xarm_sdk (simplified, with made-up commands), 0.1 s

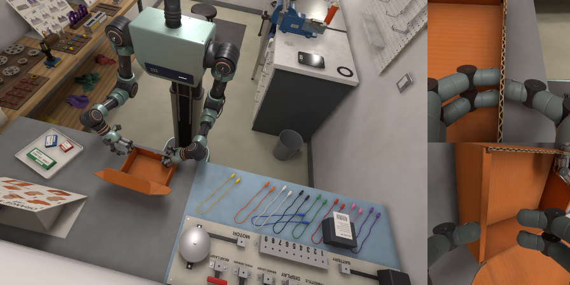R 419 -128 953, 11 60 -79, -16 80 58, 32, tips 0 -25 130, 12 24 131, -12 24 130. L 360 35 895, 3 -75 -66, -100 -1 -3, 0, tips 0 10 129, 12 -5 130, -12 -5 130. Base. Camera 863 344 1914, -56 -7 -83, -27 96 10
right.set_servo_cartesian([419.2, -128.4, 953.0, 143.9, 10.6, -176.6])
right.set_gripper_position(215)
right.move_thumb(0.0, -25.0, 129.6)
right.move_index(11.5, 23.9, 130.7)
right.move_middle(-11.5, 24.2, 130.3)
left.set_servo_cartesian([360.0, 35.1, 895.5, -177.3, -48.3, -91.6])
left.set_gripper_position(0)
left.move_thumb(0.0, 9.7, 129.0)
left.move_index(11.5, -5.0, 130.3)
left.move_middle(-11.5, -4.9, 130.3)
base.move(0.0, 0.0, 0.0)

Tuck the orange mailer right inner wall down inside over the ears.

right.set_servo_cartesian([418.4, -128.9, 954.1, 143.8, 10.0, -176.5])
right.set_gripper_position(217)
right.move_thumb(0.0, -24.9, 129.8)
right.move_index(11.5, 23.6, 130.9)
right.move_middle(-11.5, 24.1, 130.4)
left.set_servo_cartesian([368.6, 37.4, 895.2, -177.2, -48.2, -92.0])
left.move_thumb(0.0, 4.7, 126.0)
left.move_index(11.5, -0.4, 127.8)
left.move_middle(-11.5, 0.1, 127.4)
base.move(0.0, 0.1, 0.0)
